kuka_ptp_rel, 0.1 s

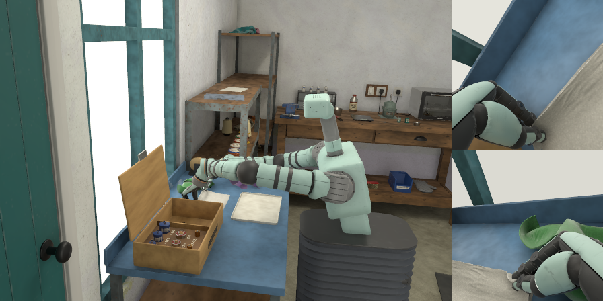R joints 60 53 -35 78 109 -47 45, 681 -171 25, -4 82 -57, 100 1 -6, 0, tips 12 34 105, 18 39 104, 6 39 106. L joints 112 31 -96 62 102 -77 80, 688 55 26, -17 13 -98, -98 -1 17, 0, tips 15 -30 106, 18 -40 105, 3 -35 104. Torso joints 130. Base. Camera 291 1589 758, 16 -95 -28, -98 -17 3

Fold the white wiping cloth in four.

L: PTP_REL {A1 -0.07, A2 -0.06, A3 0.12, A4 -0.24, A5 0.16, A6 -0.03, A7 -0.51}
